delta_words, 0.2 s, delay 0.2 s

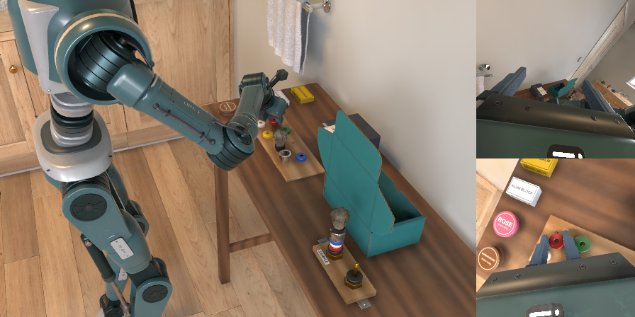R 101 930 1344, 29 82 49, 84 2 -54, 28. L -106 442 1476, 89 7 -46, -43 -23 -87, 110. Base. Camera 962, 0 63 78, 100 1 0

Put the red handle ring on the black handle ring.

R left 31 up 29 near 68 cw 3 close 27 L right 0 B500500500
